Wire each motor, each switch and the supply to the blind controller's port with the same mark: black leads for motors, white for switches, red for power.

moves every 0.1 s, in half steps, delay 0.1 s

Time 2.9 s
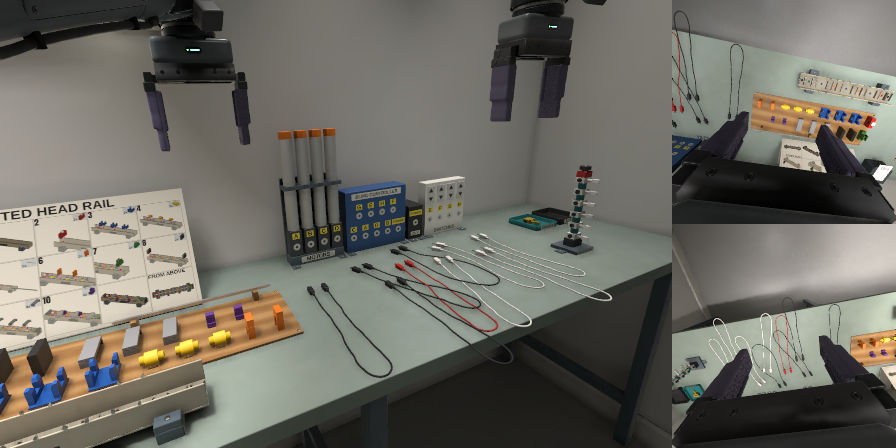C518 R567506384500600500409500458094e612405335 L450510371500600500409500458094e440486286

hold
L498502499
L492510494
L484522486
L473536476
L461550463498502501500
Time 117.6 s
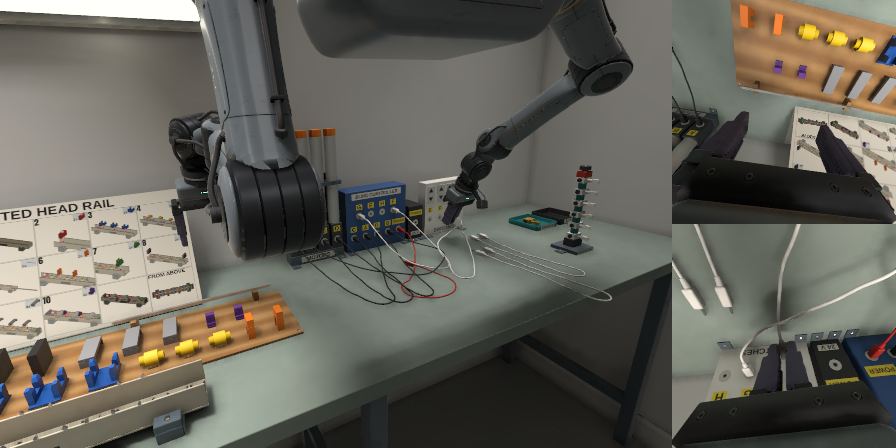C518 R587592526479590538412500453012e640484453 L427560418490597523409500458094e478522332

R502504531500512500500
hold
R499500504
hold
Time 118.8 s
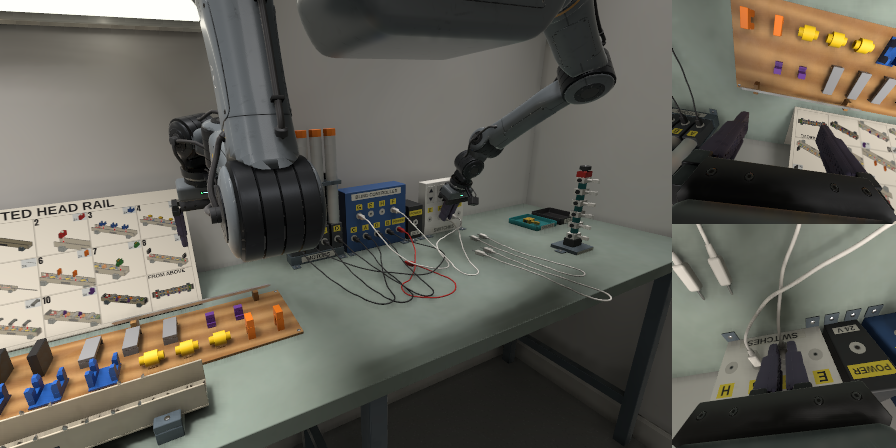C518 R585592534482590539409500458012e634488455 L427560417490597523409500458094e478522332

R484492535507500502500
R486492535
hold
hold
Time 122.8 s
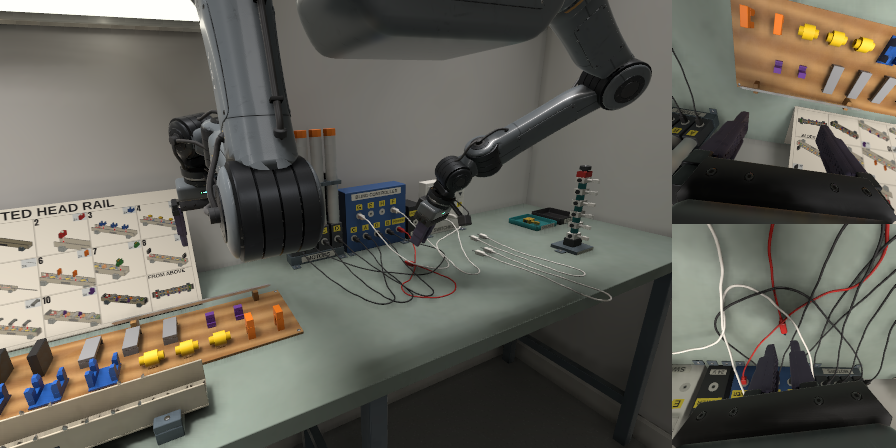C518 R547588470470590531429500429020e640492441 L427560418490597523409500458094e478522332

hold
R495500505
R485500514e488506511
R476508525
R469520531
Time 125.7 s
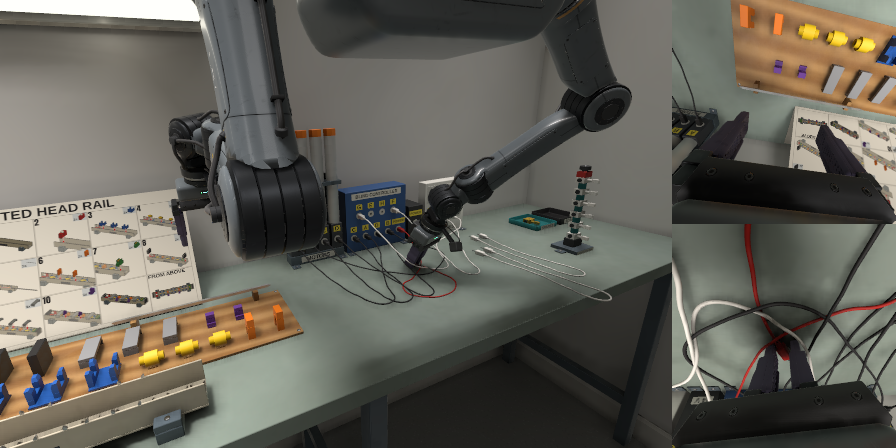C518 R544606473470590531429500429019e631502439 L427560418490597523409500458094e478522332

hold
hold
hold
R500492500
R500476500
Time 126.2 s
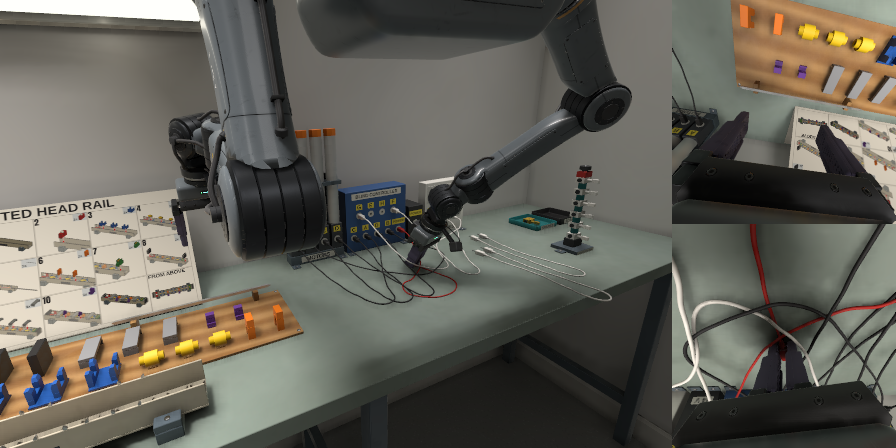C518 R544606473470590531429500429012e632502439 L427560418490597523409500458094e478522332

R502454499
R500432500
R501412504
R502400508e532446527
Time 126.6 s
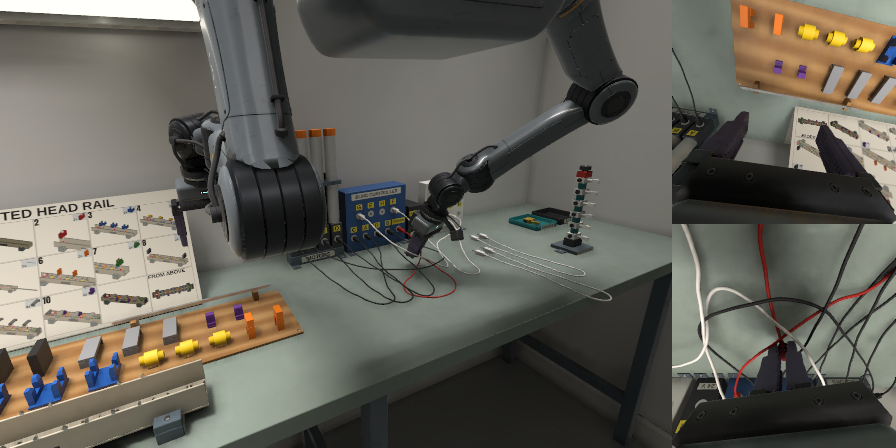C518 R544594473470590531429500429012e637495441 L427560418490597523409500458094e478522332

R510406524500506500500e529444532
R524426552500512500500
R534458574498518501500
R542494590500522500500
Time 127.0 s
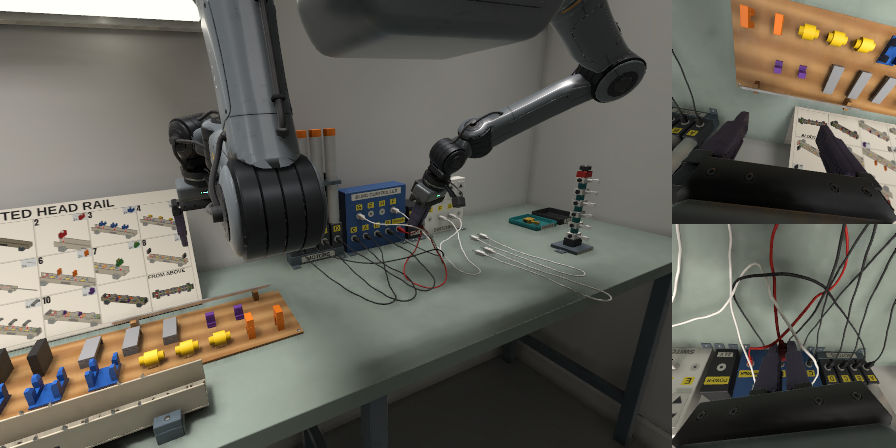C518 R548575481471590533425500434012e642484448 L427560418490597523409500458094e478522332

R546518596500522500500
R544526596500522500500
R543528594500522500500
R540530591502522499500
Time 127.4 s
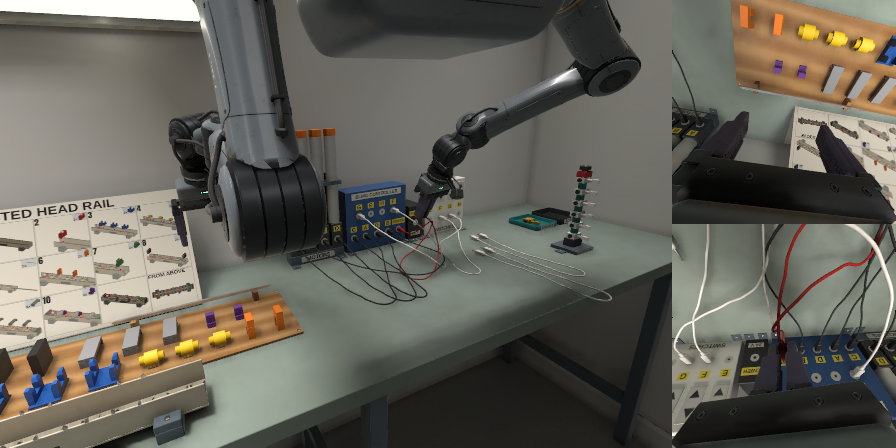C518 R558579502477590537415500448012e640485450 L427560418490597523409500458094e478522332

R531538579502518499500
R516546562500510500500
R503546543500506500500
R496538526
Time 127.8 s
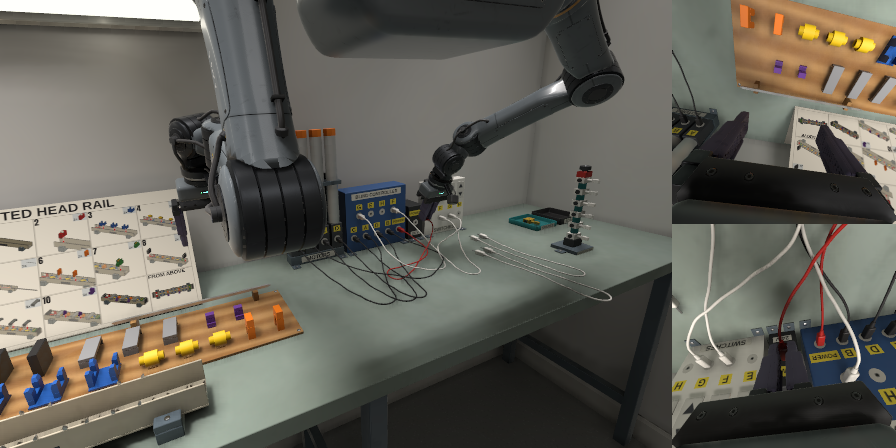C518 R563588518481590539410500457012e633492452 L427560418490597523409500458094e478522332

R495526512
R497510505
hold
hold
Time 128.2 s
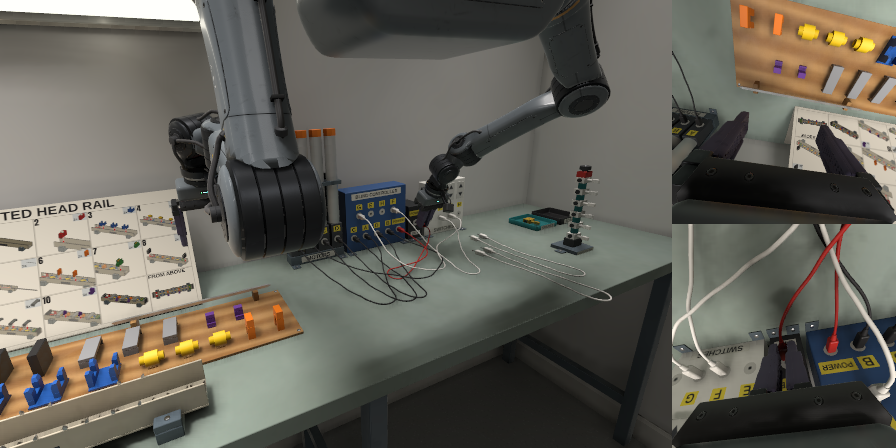C518 R562593520482590540409500458012e631495452 L427560418490597523409500458094e478522332

hold
R496498507
R493496514
R491496519
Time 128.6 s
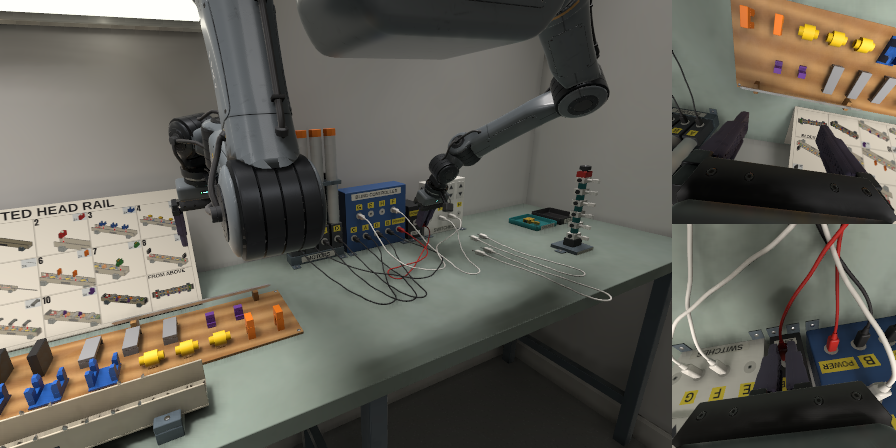C518 R562592522482590540409500458012e630495453 L427560418490597523409500458094e478522332

R490498523502500501500
R487492530505500503500
R486490533505500503500
R487490530
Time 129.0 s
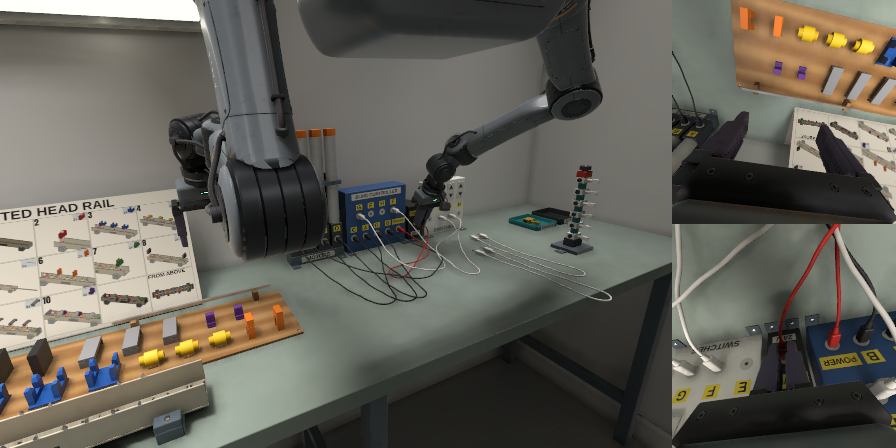C518 R561593524482590539409500458012e628496454 L427560417490597522409500458094e478522332

hold
hold
R491492521
R495494512505500503500
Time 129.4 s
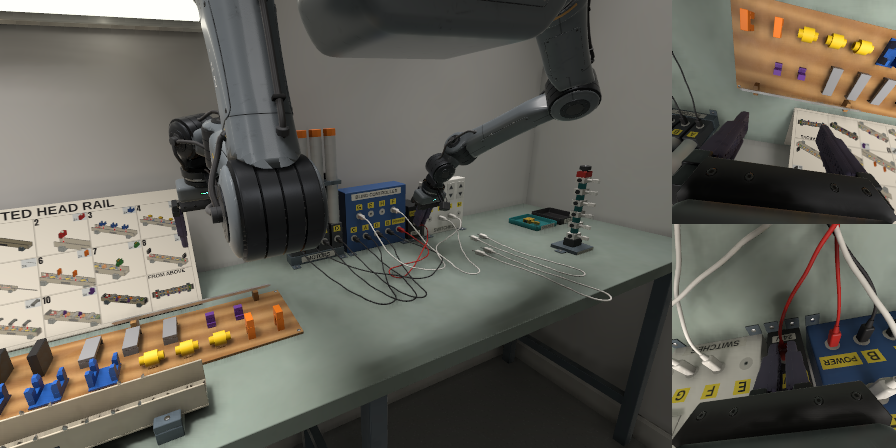C518 R561593524482590539409500458012e628496454 L427560417490597522409500458094e478522332

R497496505502500501500
R499498498e507492502
R501498498
R501498498500500500500
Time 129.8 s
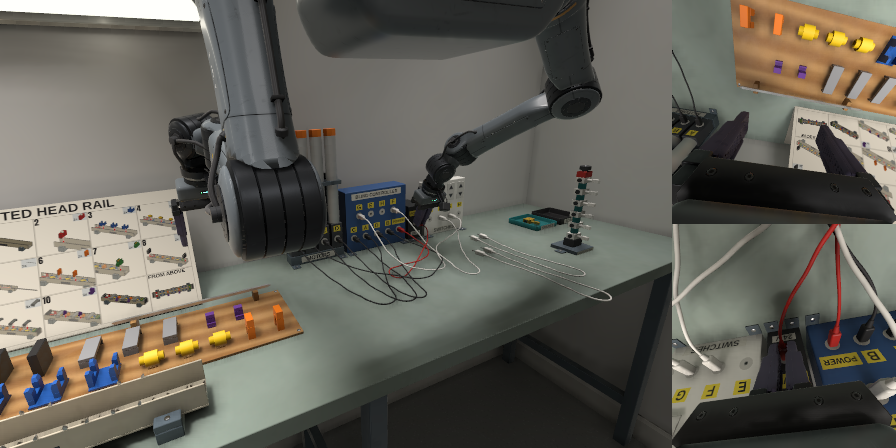C518 R561593524482590540409500458012e629495454 L427560418490597523409500458094e478522332

hold
hold
R501498498500500500510
R501498498500500500508
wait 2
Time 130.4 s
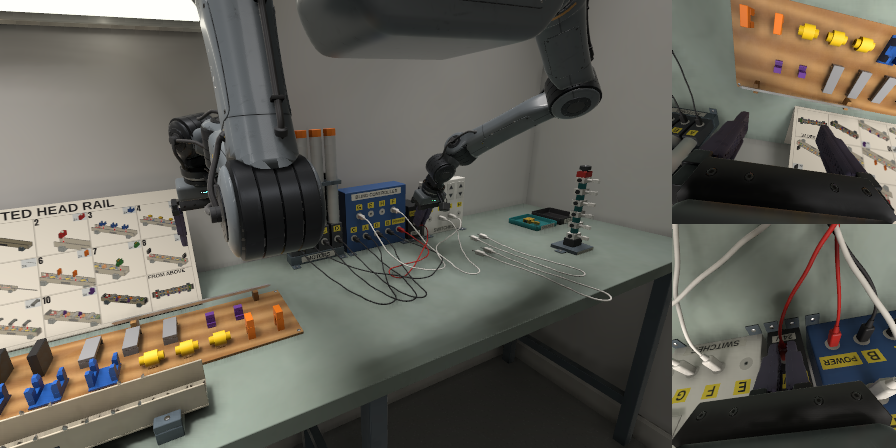C518 R561593524482590540409500458013e629495454 L426560418490597523409500458094e478522332

hold
hold
R499498498
R502486493
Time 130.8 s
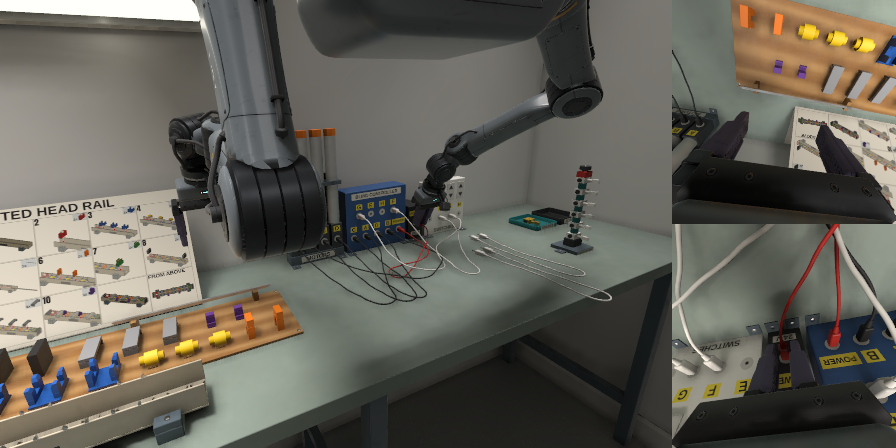C518 R561592524482590540409500458020e629495454 L427560418490597523409500458094e478522332

R509476487
R525474471500498500500
R544480453500496500500
R560496439500492500500
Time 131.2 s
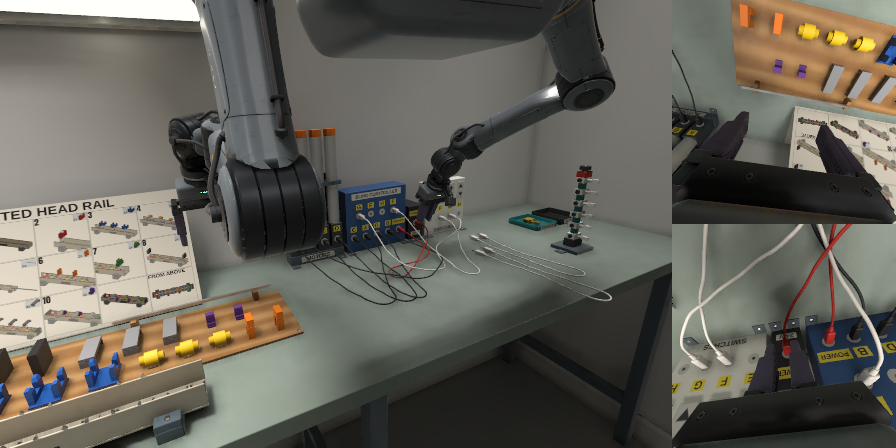C518 R566587517481590540410500457020e637489452 L427560418490597523409500458094e478522332

R569512432500490500500
R574518429500490500500
R574516429500492500500
R574516429500492500500
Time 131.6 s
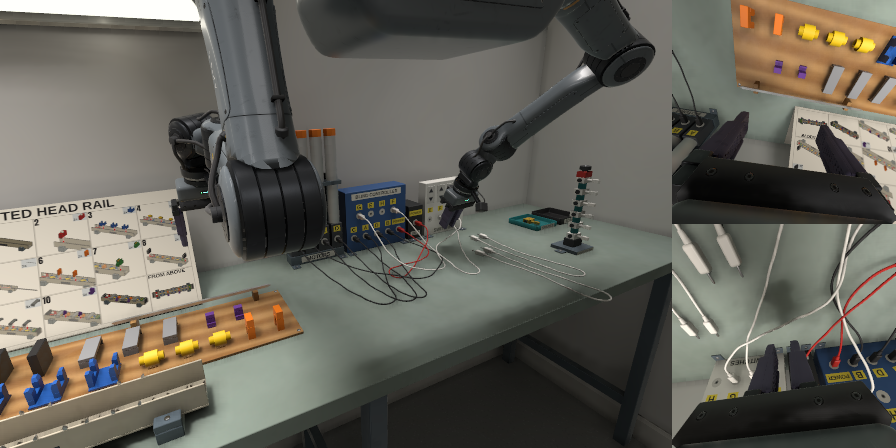C518 R582590502479590538413501451020e647476446 L427560418490597523409500458094e478522332

R572516429500492500500
R568516435500492500500
R560514443501492502500
R545512457500494500500
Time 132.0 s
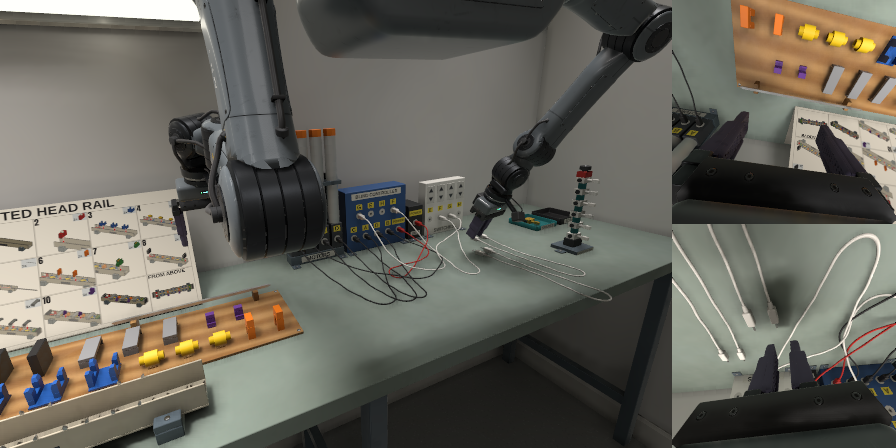C518 R597593487476590537416500445020e652467444 L427560418490597523409500458094e478522332

R528508474500496500500
R513502488
hold
hold
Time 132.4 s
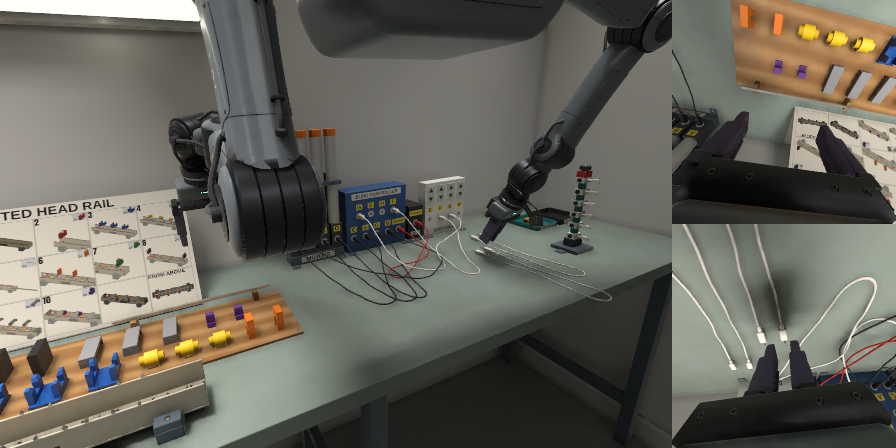C518 R601594483475590536417500444020e653465444 L427560418490597523409500458094e478522332

hold
R495514505
R494528510500502500500
R490538511
R492542510498504501500
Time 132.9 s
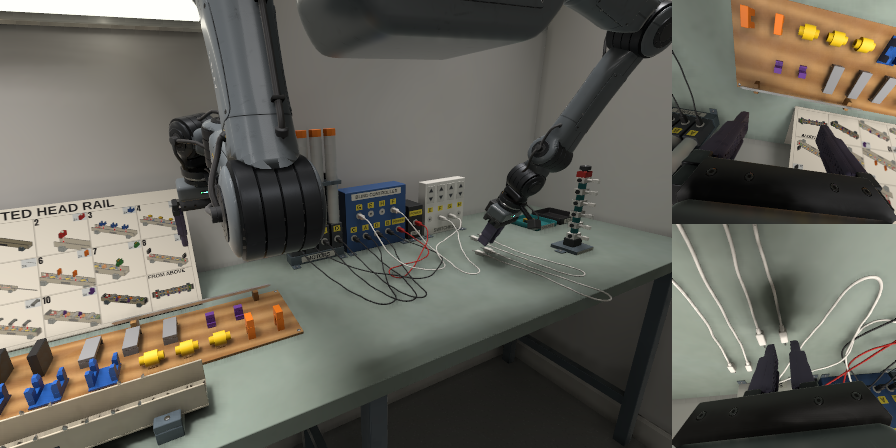C518 R600598485476590536417500444020e652471442 L427560418490597523409500458094e478522332

R494538508
R499530502
R500516500
hold
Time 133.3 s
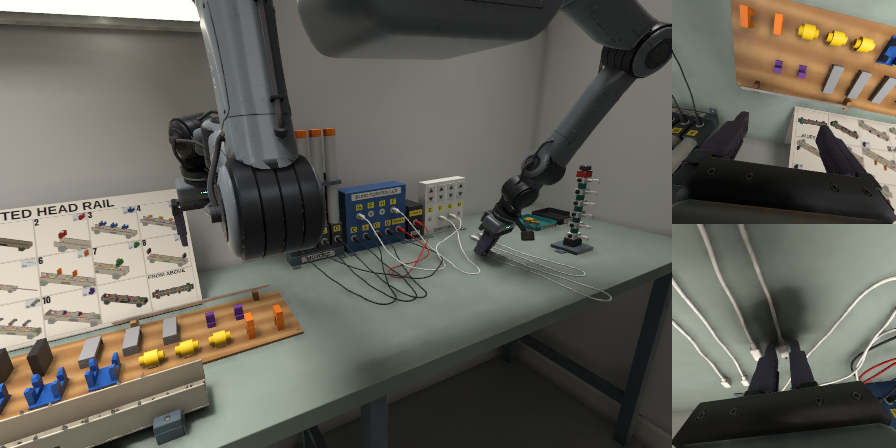C518 R599606486476590536416499446020e649478440 L427560418490597523409500458094e478522332

hold
R500500500499500498480
hold
hold
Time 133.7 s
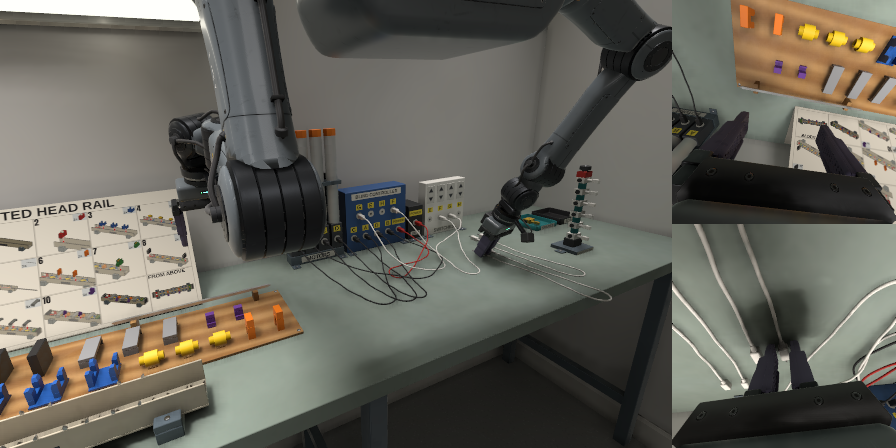C518 R599606486477590536416500446020e649478440 L427560418490597523409500458094e478522332

hold
hold
hold
R502496499
R503484497
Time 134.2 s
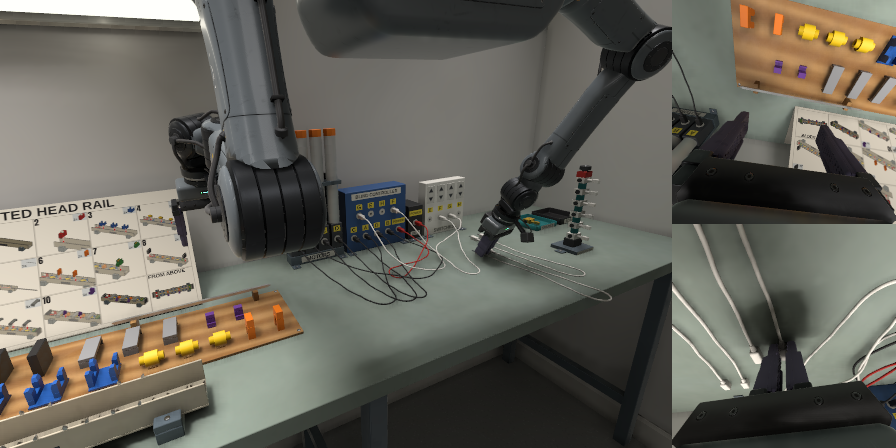C518 R599606486477590536416500446012e649478440 L427560418490597523409500458094e478522332

R504468493
R499448490
R487434489
R454440498501502502500
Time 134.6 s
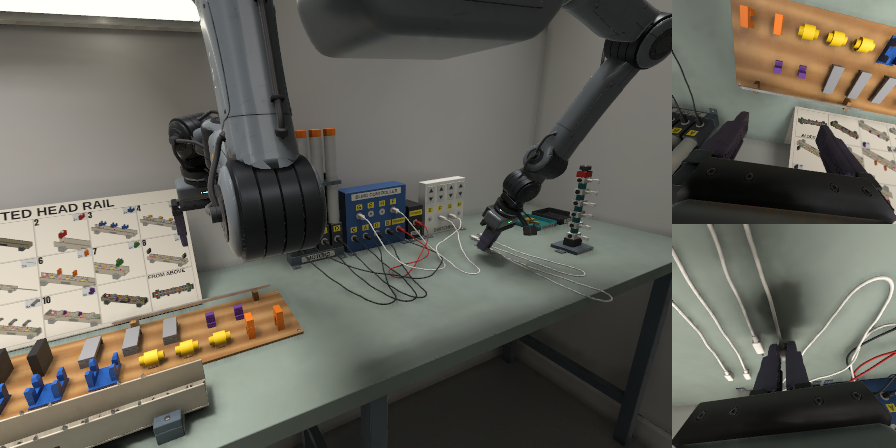C518 R599597484477590536416500446012e652467443 L427560418490597523409500458094e478522332

R420452511501504502500
R399460516500506500500
R395464517500506500500
R395466519500506500500e477552506
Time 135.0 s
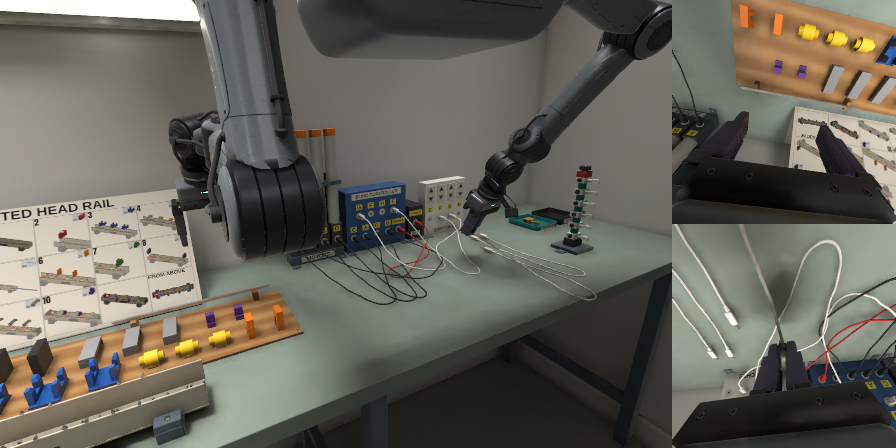C518 R581586486478590537414500449012e650471444 L427560418490597523409500458094e478522332

R395468519500506500500e468560511
R395466519500506500500
R395466517500504500500
R395468519500504500500
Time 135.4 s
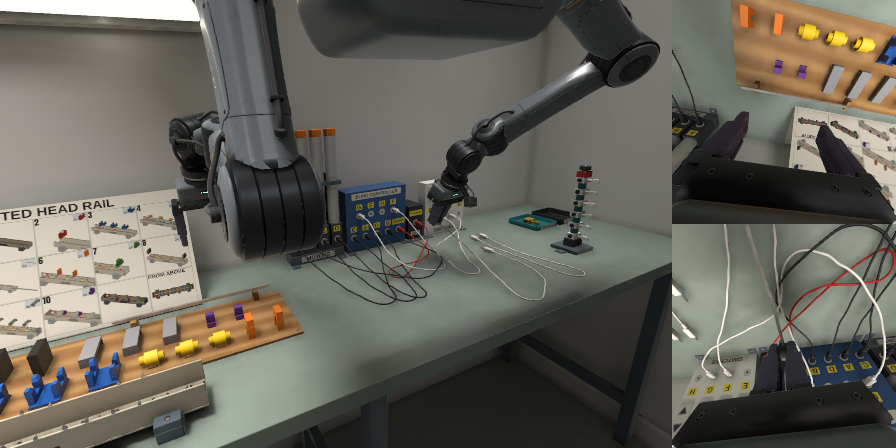C518 R558579490479590538412500453012e642486446 L427560418490597523409500458094e478522332

R395468519500506500500
R397468519500506500500
R400472520500506500500
R415496524
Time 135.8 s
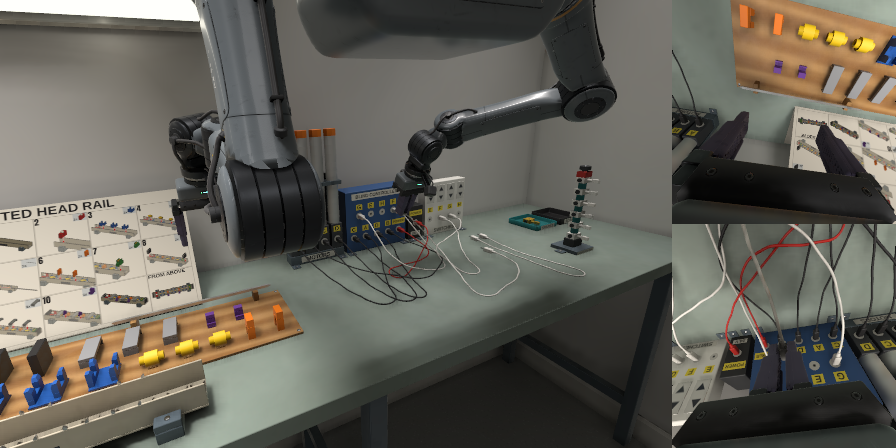C518 R535572495481590539410500456012e624503449 L427560418490597523409500458094e478522332

R439522526500502500500
R467534523500502500500
R486530518
R496518509
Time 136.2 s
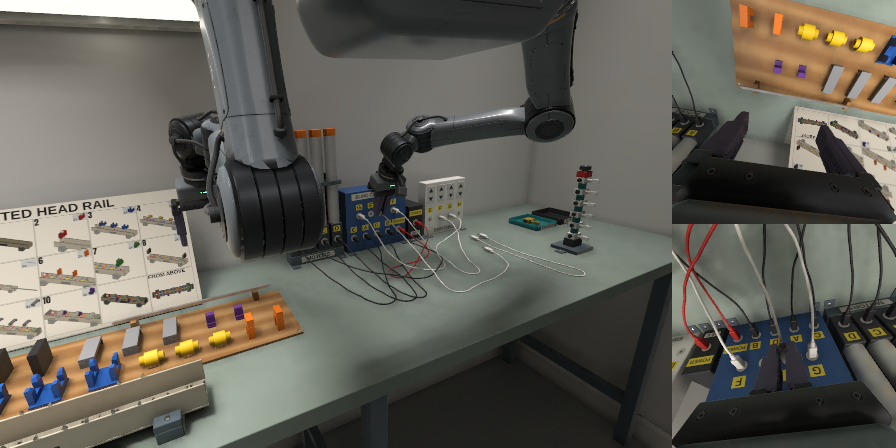C518 R523576500482590539409500458012e614508452 L427560418490597523409500458094e478522332

hold
hold
hold
R498498507e496496507
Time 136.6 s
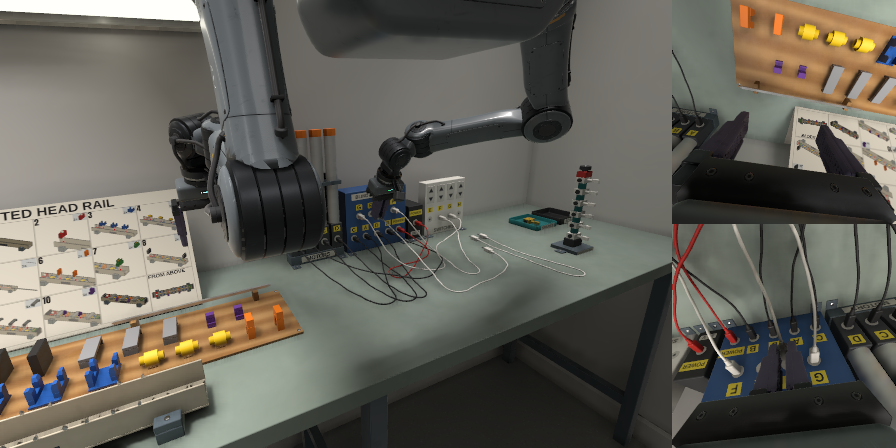C518 R523578501482590539409500458012e614508452 L427560418490597523409500458094e478522332

R495496512e492498510
R494496516
R492500517
R488498524502500501500
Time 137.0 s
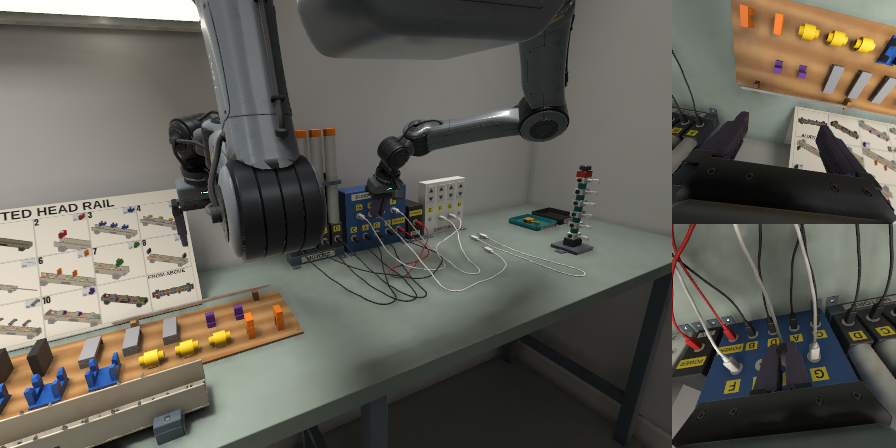C518 R522577503482590539409500458012e612508454 L427560418490597523409500458094e478522332

R487494528
R487492530505500503500
R484490535
R484490533
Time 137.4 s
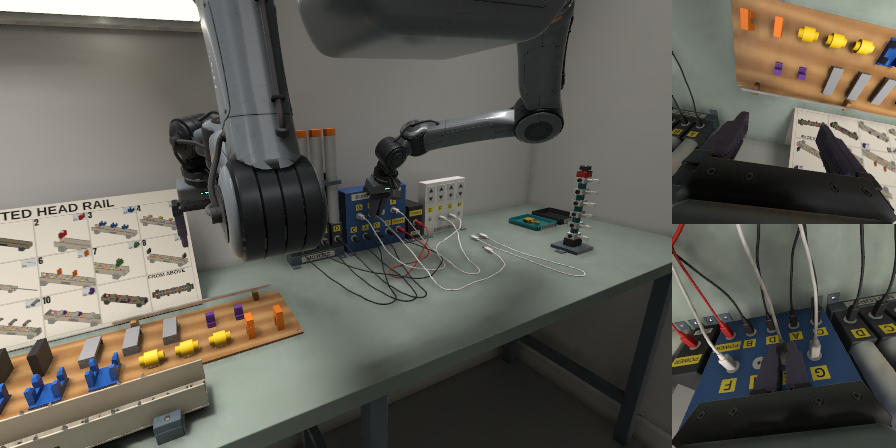C518 R521578505482590539410500457012e610508455 L427560417490597522409500458094e478522332

hold
R487490528507502504500
hold
hold
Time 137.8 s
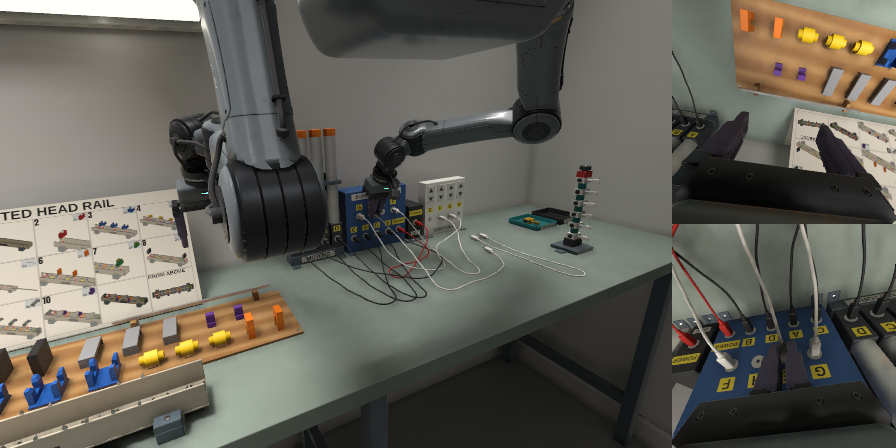C518 R521578506482590539409501458012e609509455 L427560417490597522409500458094e478522332

R491492521505500503500
R495494512503500503500
R497496505
R499498498501500502500
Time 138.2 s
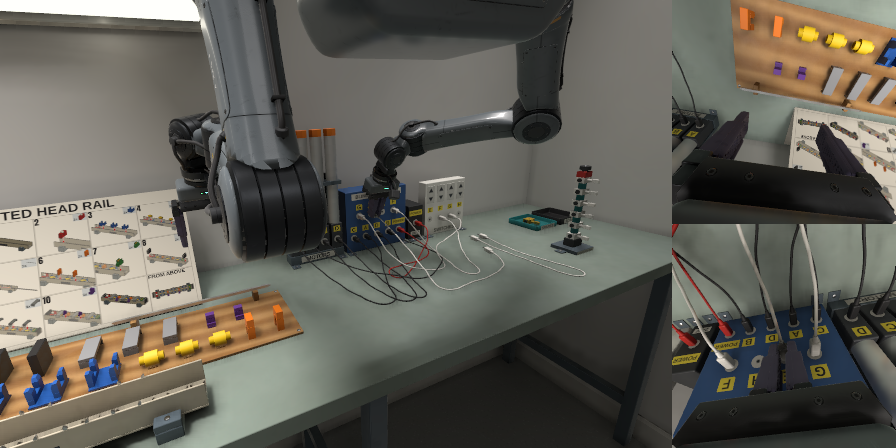C518 R521578506482590539409500458012e610509454 L427560417490597523409500458094e478522332

R501498498
hold
hold
R501498498502500499510
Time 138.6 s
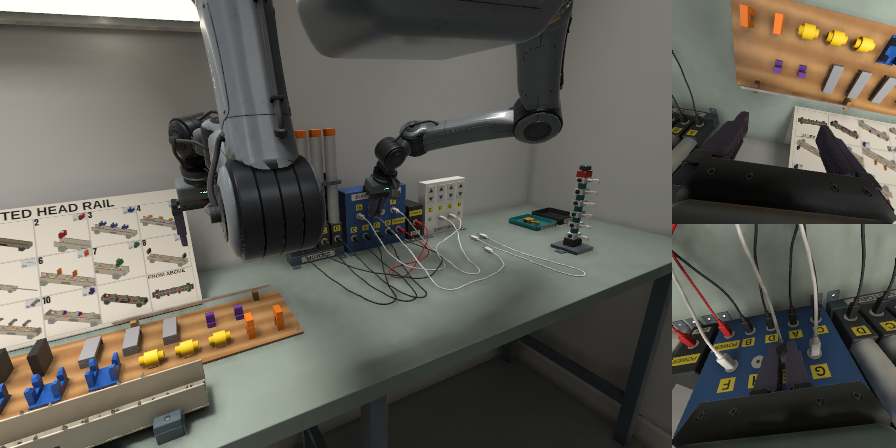C518 R521578506481590539409500458012e611508454 L426560418490597523409500458094e478522332

R501498498502500499508
R501498498500500500500
hold
hold
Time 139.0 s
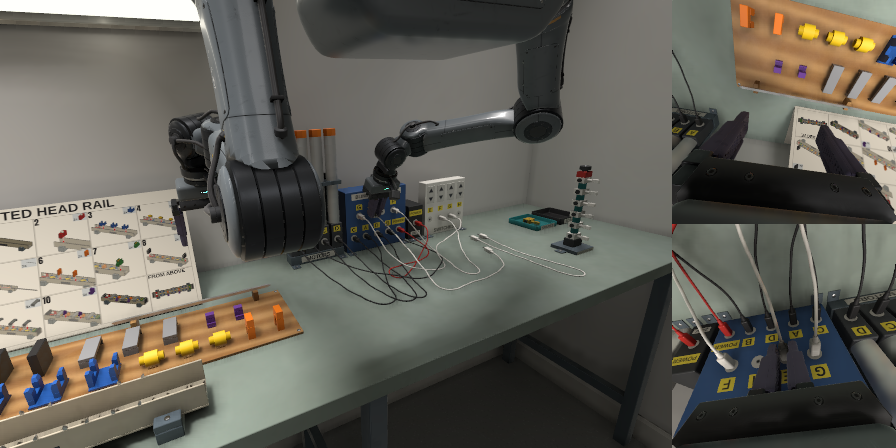C518 R521577505482590539409500458022e611508454 L427560418490597523409500458094e478522332

hold
R501494498
R504480491
R521476486
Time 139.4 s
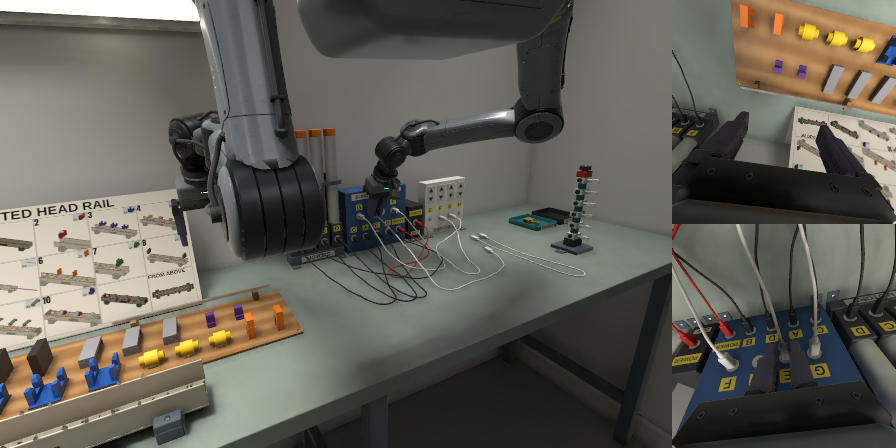C518 R521576505482590539409500458020e611509453 L427560418490597523409500458094e478522332

R547480482
R571496479500498500500e570464490
R590514481500496500500e584446490
R599524482500496500500
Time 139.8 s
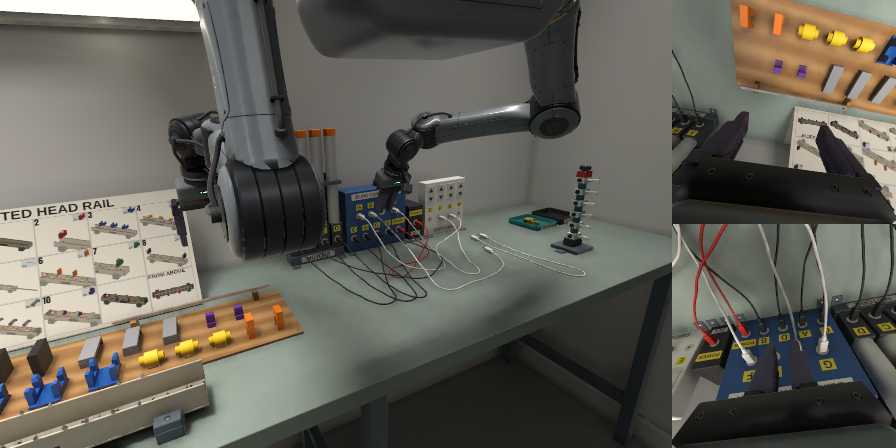C518 R533574501481590539410500457020e625501451 L427560418490597523409500458094e478522332

R601528484500496500500
R601528482
R601528484500496500500
R601528484
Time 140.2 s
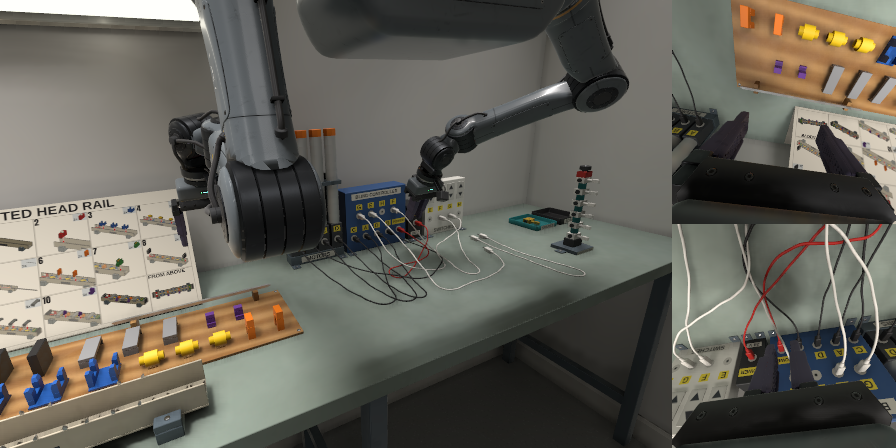C518 R555580497480590539411500455020e641486447 L427560418490597523409501458094e478522332

R601528484500496500500
R601528484
R601528484500498500500
R601528482500496500500
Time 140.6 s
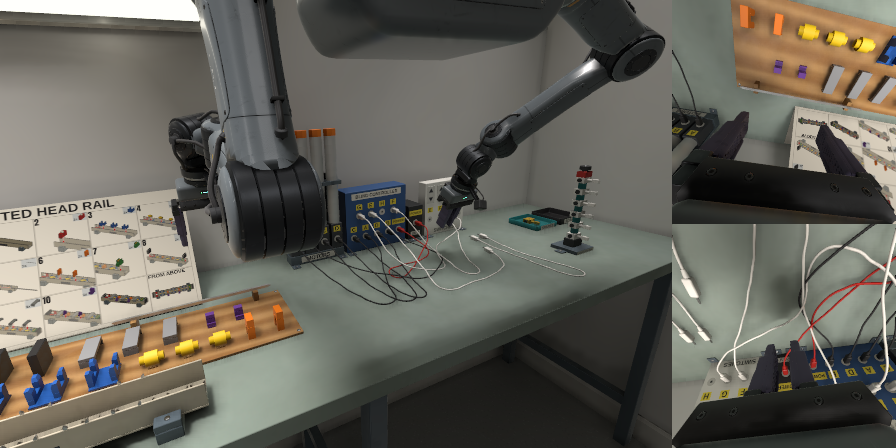C518 R578586493479590538412500452020e650473445 L427560418490597523409500458094e478522332

R601528482500496500500
R595526485500496500500
R587524485
R571518488500498500500
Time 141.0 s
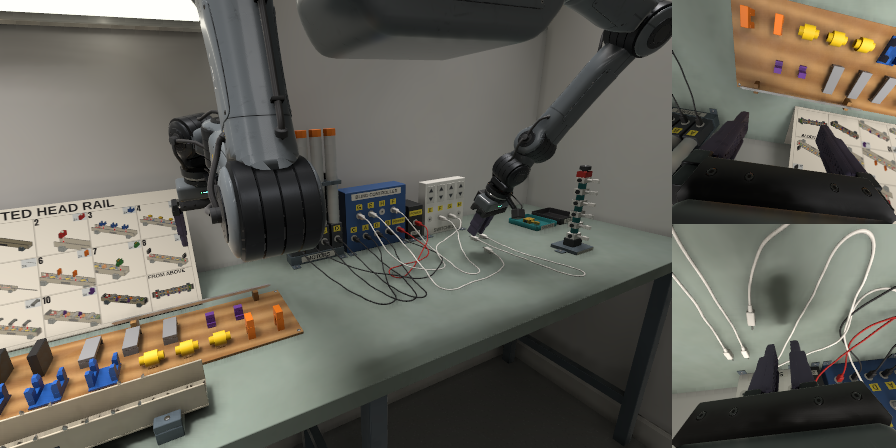C518 R600592489478590537414500450020e653464445 L427560418490597523409500458094e478522332

R549514491
R528508497
R510504497
R502500499
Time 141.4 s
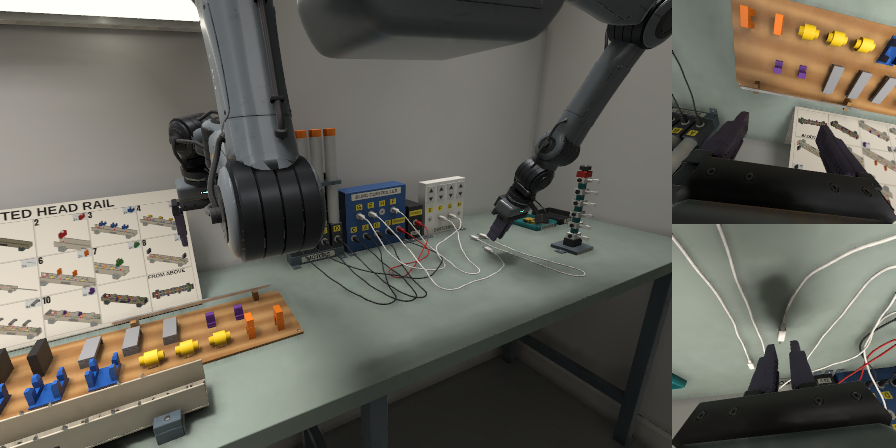C518 R609594488478590537414500449020e653463444 L427560418490597523409500458094e478522332

R500500500
hold
R499504502500504500500
R497508505500512500500
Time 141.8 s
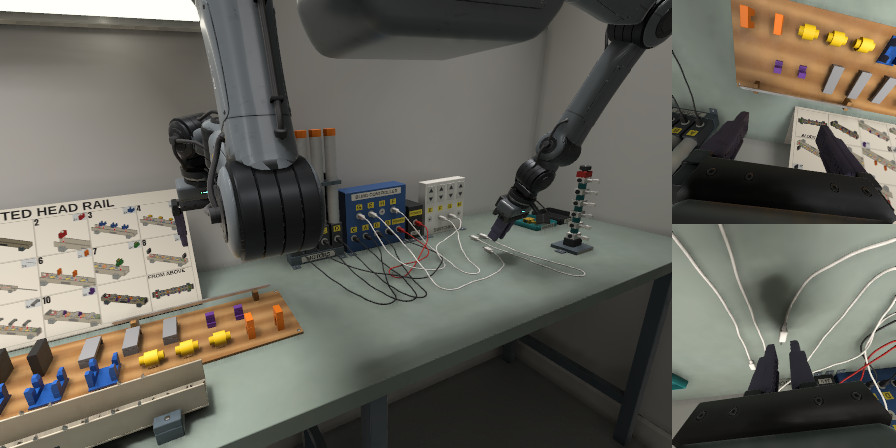C518 R609595488478590537413500450020e653464444 L427560418490597523409500458094e478522332

R496514507500520500500
R494520510500528500500
R492528508500532500500
R492532508500532500500
